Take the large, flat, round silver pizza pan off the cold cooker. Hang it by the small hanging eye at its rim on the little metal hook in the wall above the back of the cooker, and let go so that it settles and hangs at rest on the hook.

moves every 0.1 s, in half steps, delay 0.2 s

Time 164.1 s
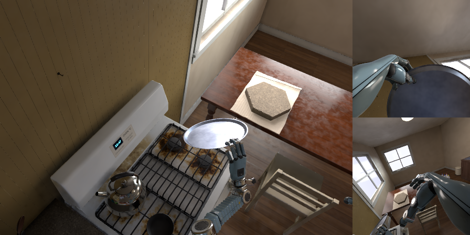C551 R639657325452555568582501557108t516523626i525655627m507655627r489656622l472656603e666697260 L589759423466511594504599490000t520414624i525398625m507402627r488401623l480434584e552775325

L442460495514508485500r501499499
L430456494515510481500
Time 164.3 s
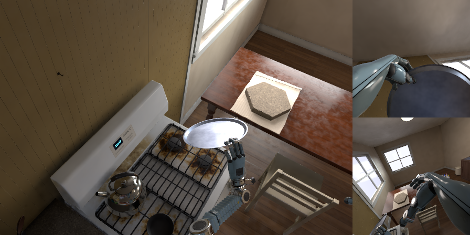C551 R640657325452555568582501557108t516523626i525655627m507655627r489656622l472656603e666697260 L587757422468510594507599492000t520414624i525398625m507402627r488401623l480434584e550776325

L421450495518512475500r502498498
L415446495520512474500
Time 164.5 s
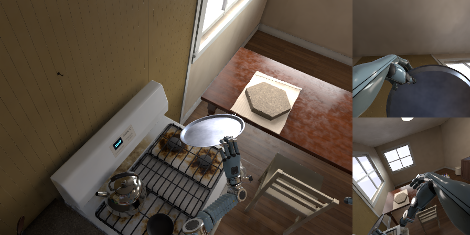C551 R639657325451555568582501557108t516523626i525655627m507655627r489656622l472656603e666697260 L580752422472509596514599495000t520414624i525398625m507402627r488400623l480434584e544777326

L411448494521512472500r501500499
L411450494521514472500r500502500
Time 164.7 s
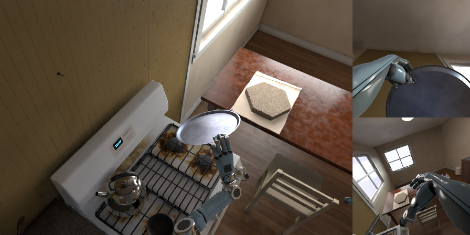C551 R639657325451555568582501558108t516523626i525655627m507655627r489656622l472656603e666697260 L571747422478506597524597500000t520414624i525398625m507402627r489399622l480434584e536778327

L413454495521512472500r499503501
L413458495521512470500
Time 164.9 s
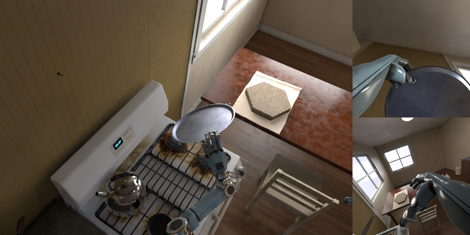C551 R639657325451555568582501558108t516523626i525655627m507655627r489656622l472656603e666697260 L561741422484502599535594504000t520414624i525398625m507402627r490399621l480434584e528778327

L413462495521512470500
L415462493521512472500
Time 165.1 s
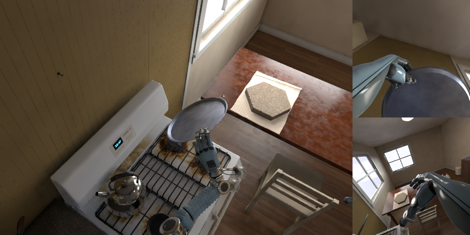C551 R639657325451555568582501558108t516523626i525655627m507655627r489656622l472656603e666697260 L552736421489497599546589508000t520414624i525398625m507402627r489401622l480434584e522777327

L415466495519512471500
L417468496519512471500r500499500
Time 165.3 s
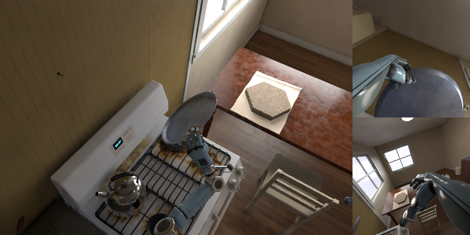C551 R639657325451555568582501557108t516523626i525655627m507655627r489656622l472656603e666697260 L542732421493492599556582511000t520414624i525398625m507402626r489402622l480434584e517777327

L419470496521512472500r500498500l499501500
L419474496521512470500r500497500
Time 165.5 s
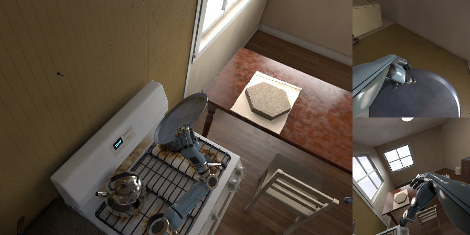C551 R639657325451555568582501557108t516523626i525655627m507655627r489656622l472656603e666697260 L535729421496488599564576512000t519414624i525398625m507402627r489402622l480434584e512776326

L419476494521512470500r500499500l499501499
L419480494519512471500l500500499
